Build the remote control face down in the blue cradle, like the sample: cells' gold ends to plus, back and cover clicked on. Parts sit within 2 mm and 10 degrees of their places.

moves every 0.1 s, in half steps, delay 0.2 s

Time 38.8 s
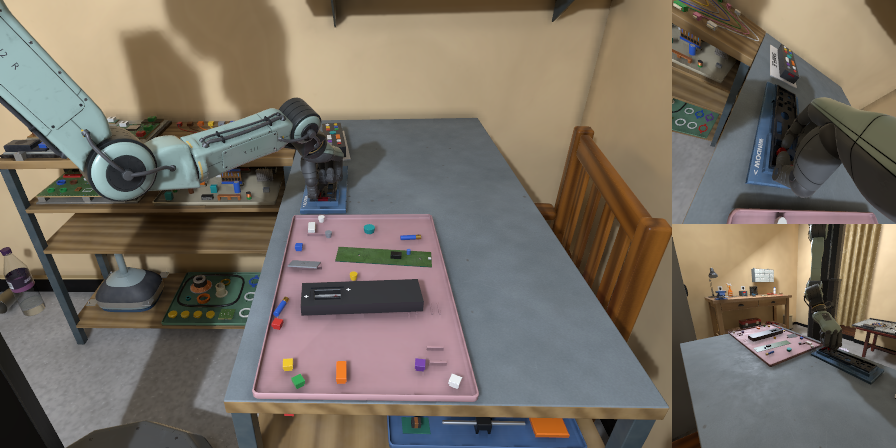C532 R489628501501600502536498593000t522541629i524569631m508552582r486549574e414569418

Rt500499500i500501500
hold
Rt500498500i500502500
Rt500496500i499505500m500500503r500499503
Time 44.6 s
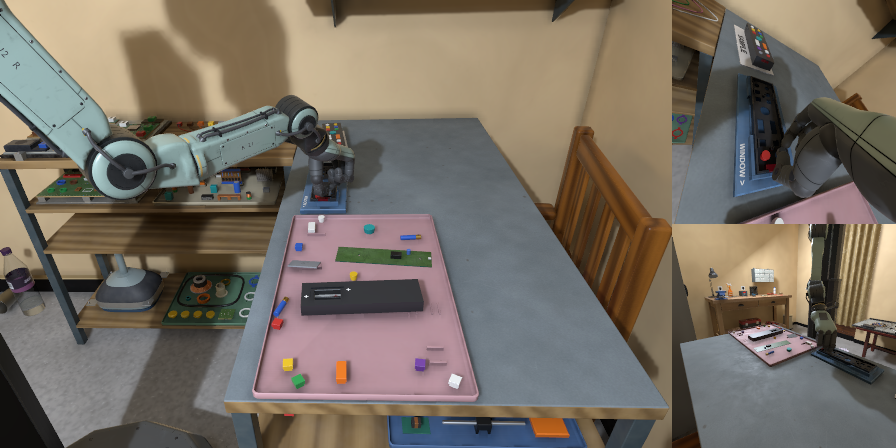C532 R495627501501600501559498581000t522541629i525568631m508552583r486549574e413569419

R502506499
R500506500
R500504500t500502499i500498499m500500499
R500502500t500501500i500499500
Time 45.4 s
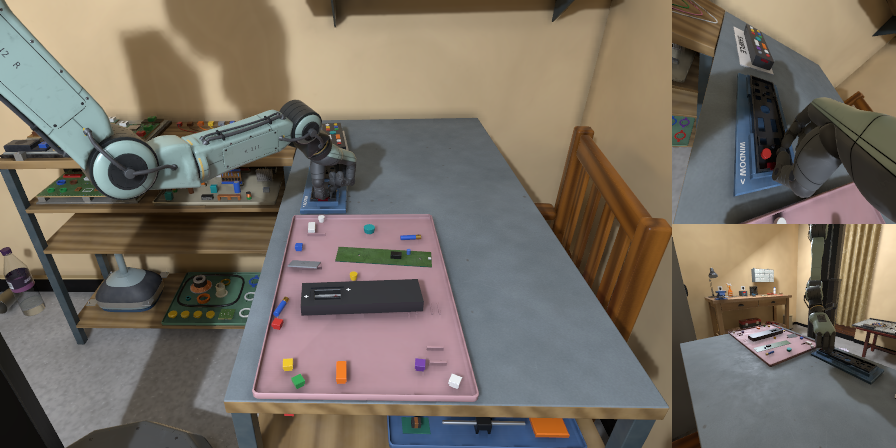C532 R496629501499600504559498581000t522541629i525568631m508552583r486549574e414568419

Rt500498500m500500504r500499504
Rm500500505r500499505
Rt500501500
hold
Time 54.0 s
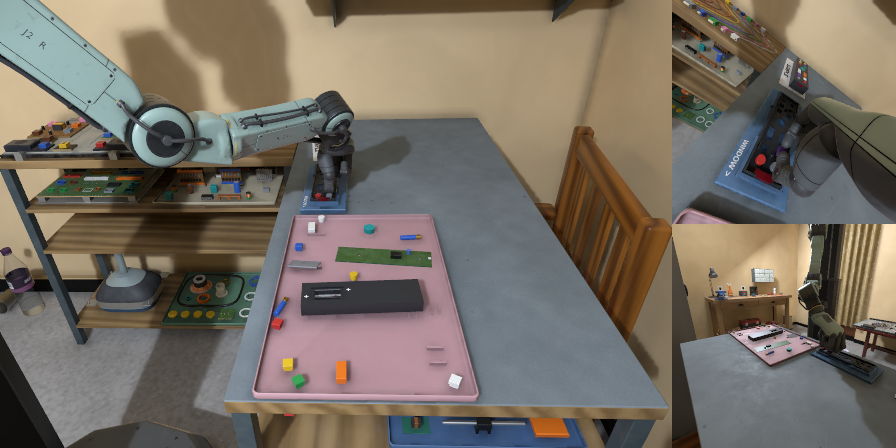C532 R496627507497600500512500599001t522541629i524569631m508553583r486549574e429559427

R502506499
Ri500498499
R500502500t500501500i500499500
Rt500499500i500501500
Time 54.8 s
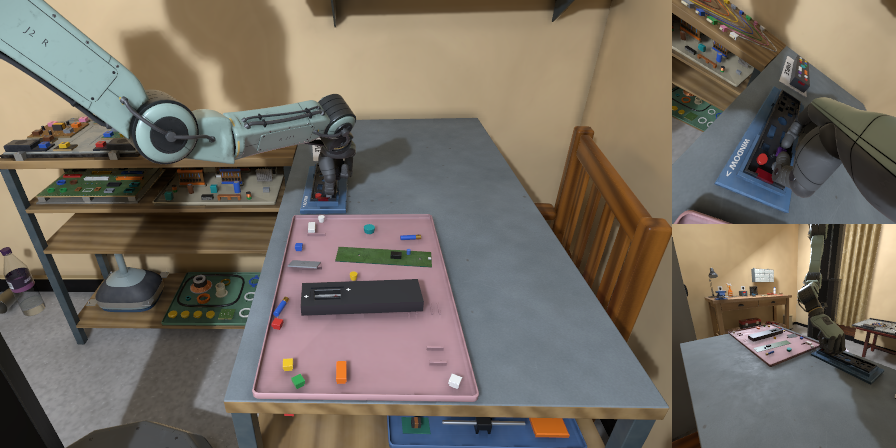C532 R496629507495600500513501599002t522540629i524570631m508553583r486549574e430558428

Rt500500499m500499505r500499505
Rt500501500m499500503
Rm499500502
Rm500500502
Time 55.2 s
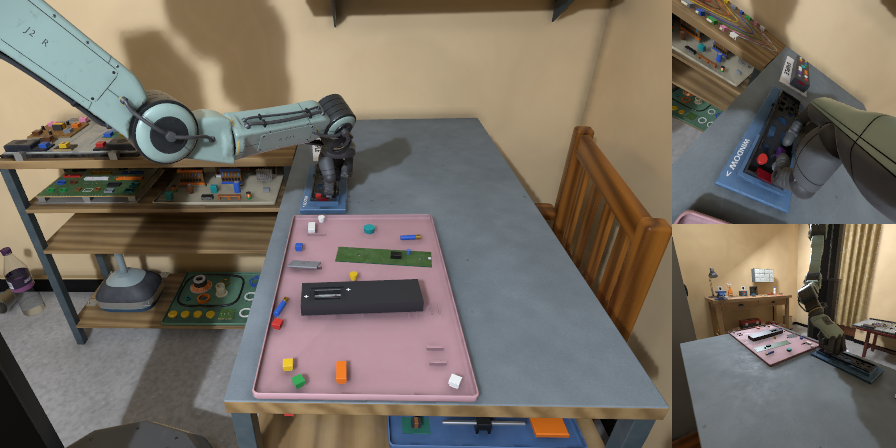C532 R496629507495600500513501599006t522538629i524574631m508552587r486548578e430558428

Rm500500502
hold
R501496497r500500501
R502484489500504500500
R506472475500510500500
R517472444500522500500
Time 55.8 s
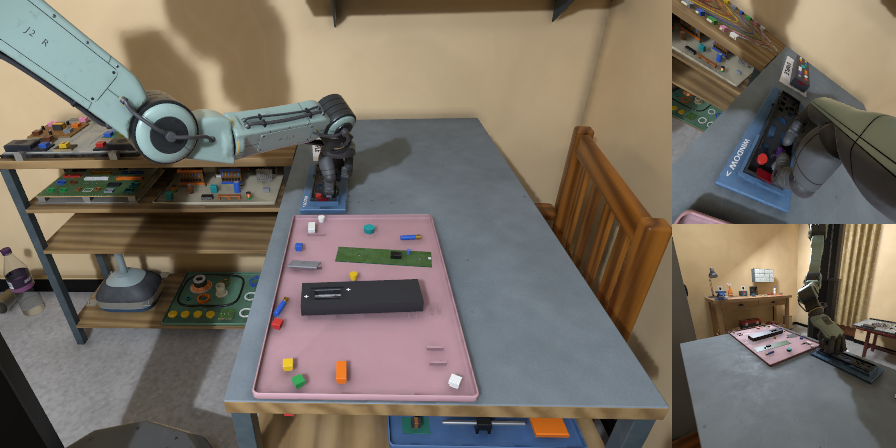C532 R496629507495600500513501599006t522538629i524574631m508552589r486548579e430558427

R525478413500534500500
R531488392500544500500
R535498380497548499500
R535502376497548499500
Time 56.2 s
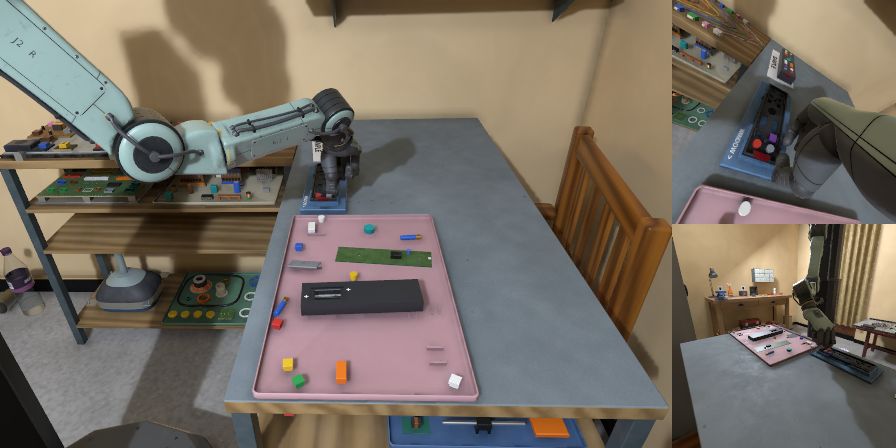C532 R499623495496600501529500596006t522538629i524574631m508552590r486548580e424564419

R536502378499550498500
R536502378499550498500
R536502378497550499500
R535500376497550499500
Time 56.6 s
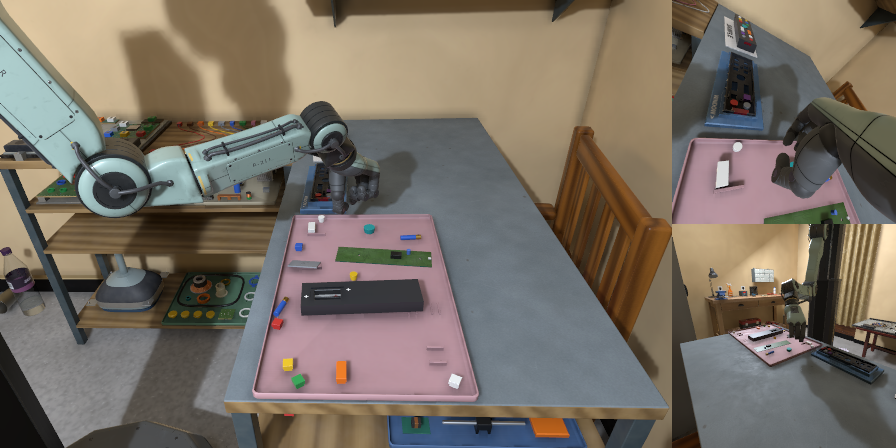C532 R507623469497600503562500579006t522538629i524574631m508552590r486548580e415571407

R536502378497548499500
R538502377497548499500
R538502377496550499500
R538500377496550499500
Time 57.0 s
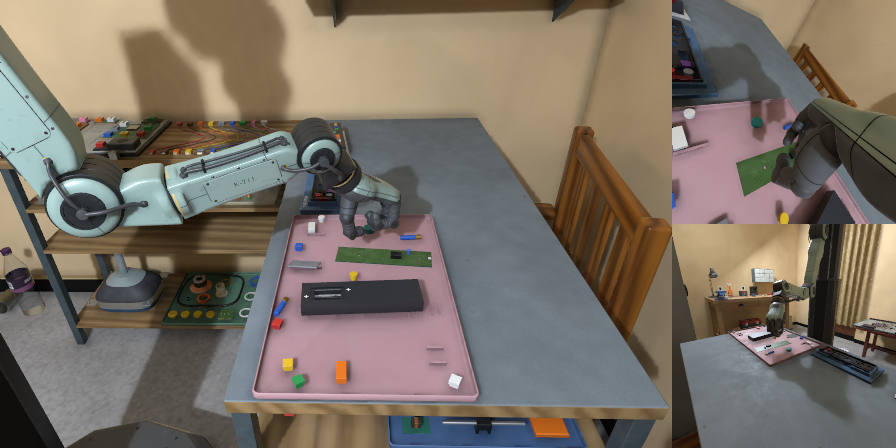C532 R515623442499600503586499551006t522538629i524574631m508552590r486548580e409574400

R536500378497550499500
R535500376497550499500
R538500377496550499500
R538500377496550499500
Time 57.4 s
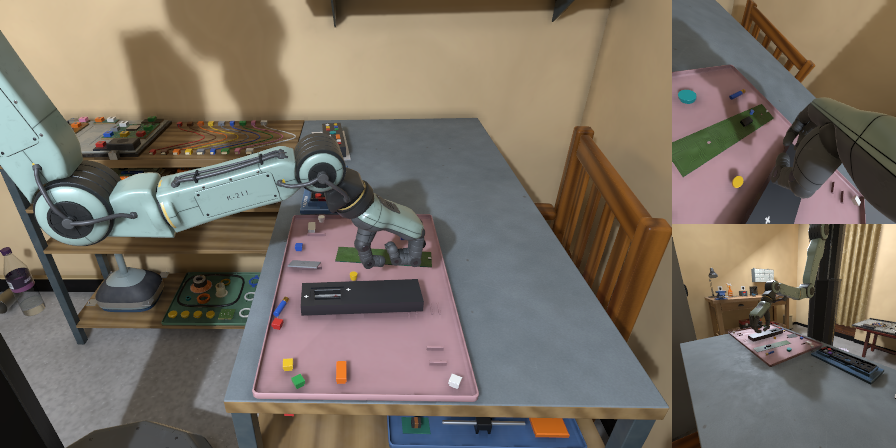C532 R523623415500600503599500515006t522538629i524574631m508552590r486548580e409574395

R538502377496550499500
R538500377496550499500
R537502379496550499500
R532514392497544499500
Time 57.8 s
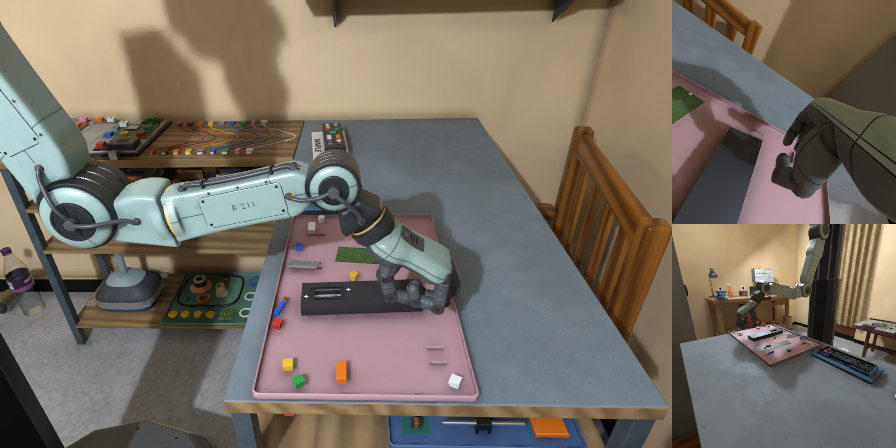C532 R531623388501600502598500478006t522538629i524574631m508552590r486548580e415572392

R526524411497536499500
R518526441496524499500
R509524471496512499500
R503516490
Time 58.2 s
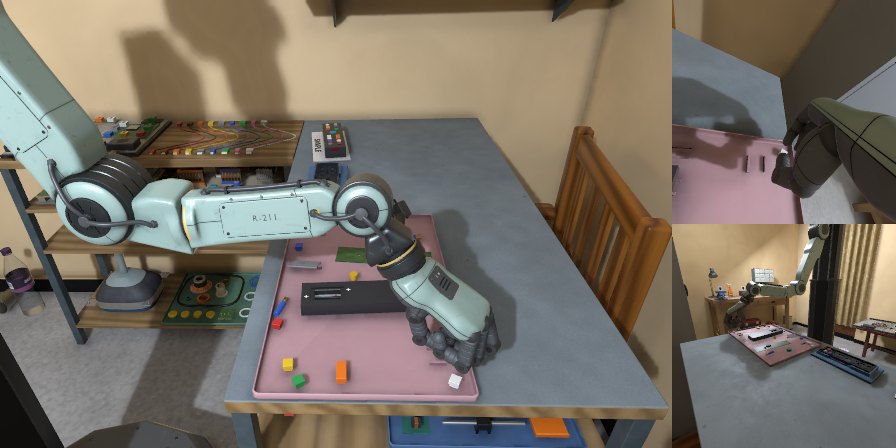C532 R538626365501600501585499447006t522538629i524574631m508552590r486548580e424568387

hold
hold
R500502500500498500500
R500508500
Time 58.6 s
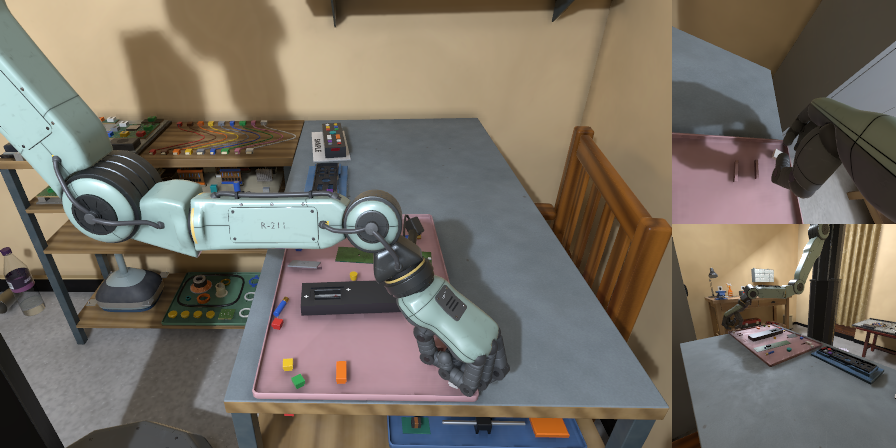C532 R540629361501600499582498443006t522538629i524574631m508552590r486548580e426567386

R500512500500498500500
R500514500
R500512500
R500508500
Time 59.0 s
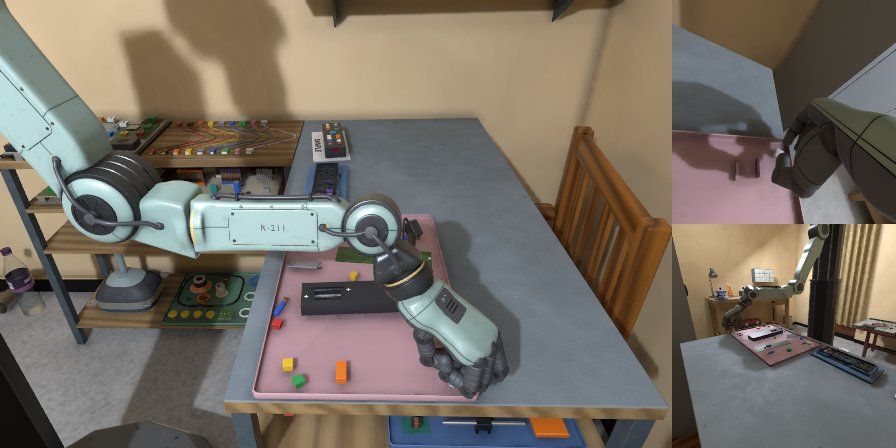C532 R540631361501600499583498444006t522538629i524574631m508552590r486548580e426567386

R500506500
Rt500501500i500498500
R500502500t500505500i501495500
hold
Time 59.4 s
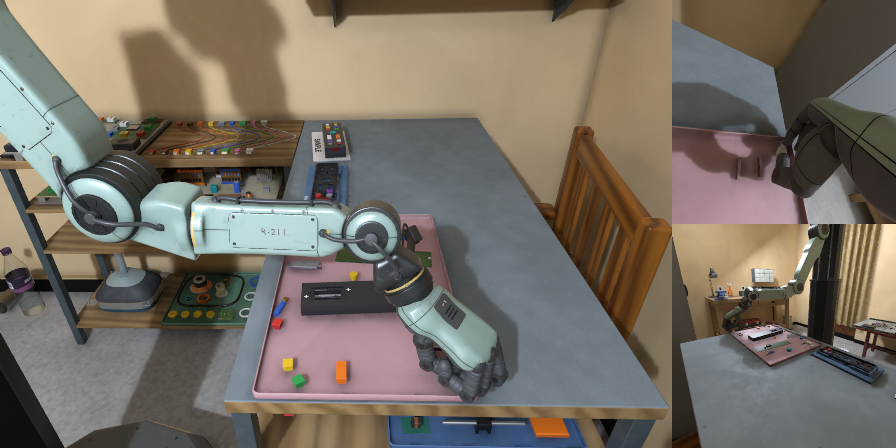C532 R540633361501600499583498444006t522538629i524574631m508552590r486548580e426567386

Ri501495500
Rt500498500i500499500
Rt500500498i500498498m500500498r500500498
R499498503m500500496r500500496
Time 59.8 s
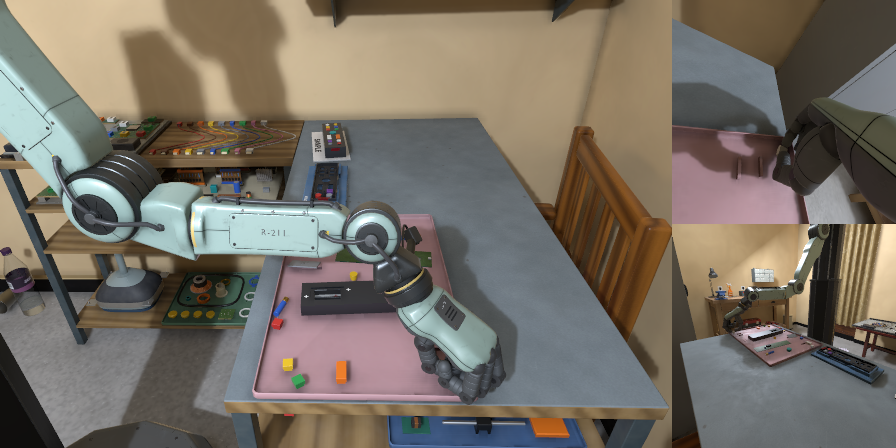C532 R540633361501600499583498444000t522542629i524571631m508552590r486548580e426567386

R498486507t500503499i500497499
R494470515m500500496r500500497
R486452539500496500500m500500497r500501497
R477444567500492500500m500500497
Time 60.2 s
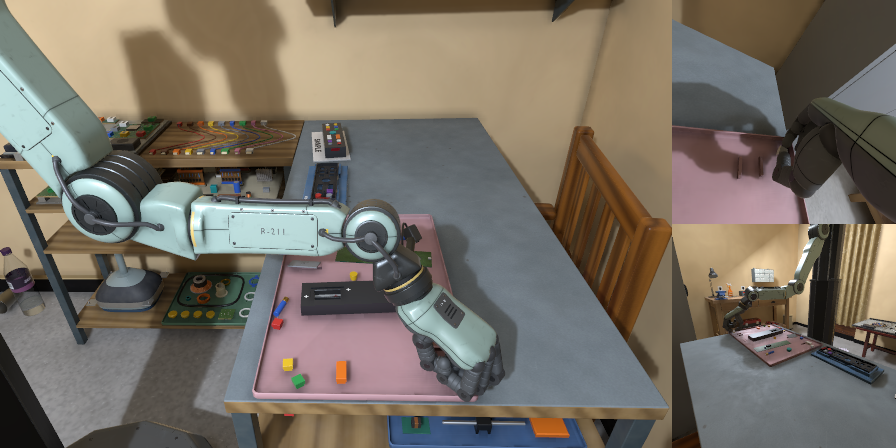C532 R540632362501600499583498444001t522541628i524570630m508552586r486548577e426567386

R469456593500490500500
R461478609501490502500
R459494616501490502500
R461500615501488502500
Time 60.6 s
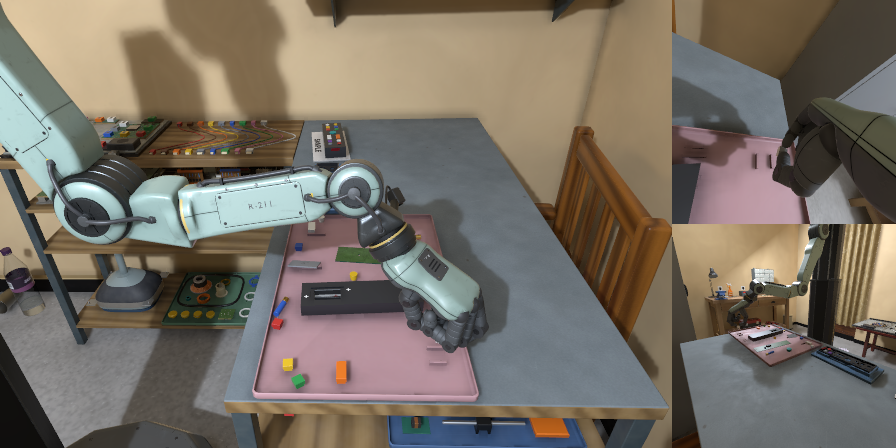C532 R535621375502600499586497448001t522541629i524570631m508552583r486549574e419570391

R461502615501488502500
R459502616501488502500
R459502616500488500500
R459502616502490499500
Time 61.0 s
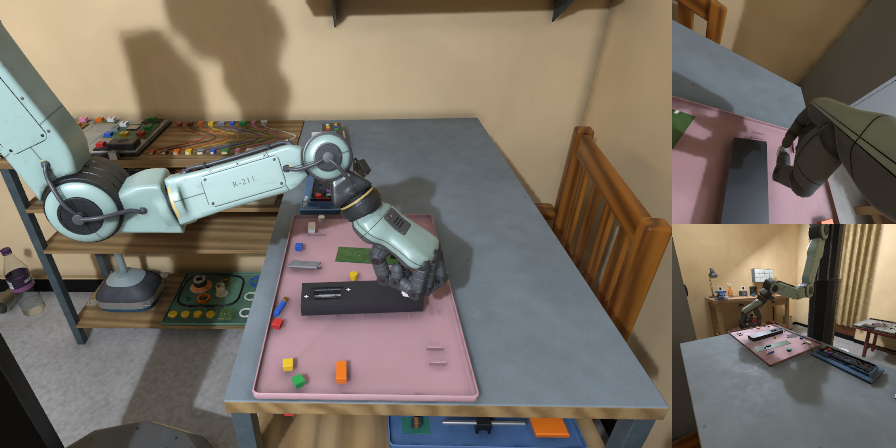C532 R526620400502600499589498455001t522541629i524570631m508552582r486549574e411573397

R461500615503490501500
R461500613501488502500
R461500613501488502500
R459502614503488501500
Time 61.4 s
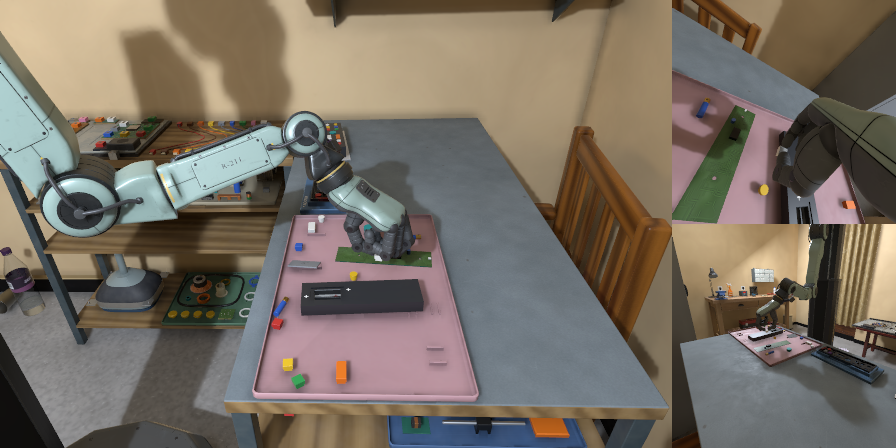C532 R517621426502600499593497463001t522541629i524570631m508552582r486549574e406574403

R461500613503488501500
R461500613503490501500
R461500615501490502500
R461500615501488502500
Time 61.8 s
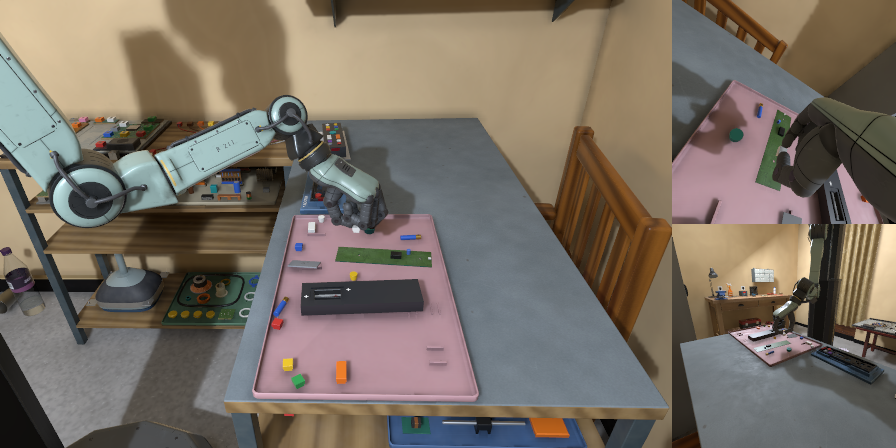C532 R508621450502600499596498471001t522541629i524570631m508552582r486549574e405574409

R463500612503488501500
R463500612502488499500
R461500613500488500500
R460504611501490502500
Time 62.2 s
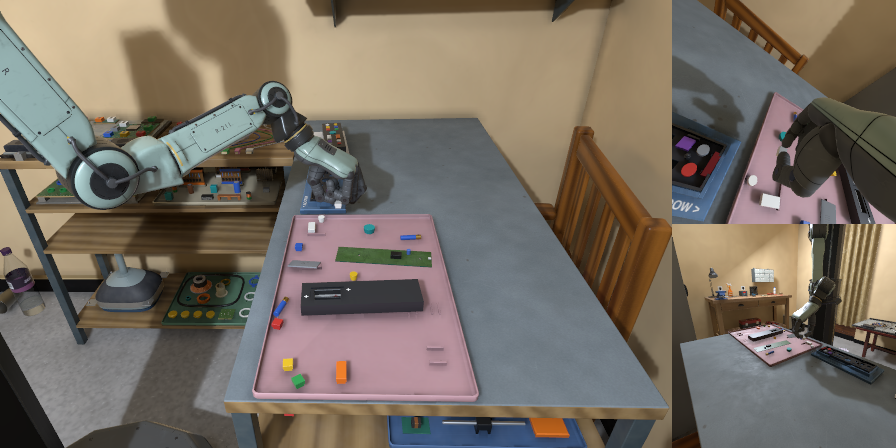C532 R499621476502600499598498479001t522541629i524570631m508552582r486549574e406571418

R467516596503492501500
R475528574503492501500
R484530546
R492522520502498499500
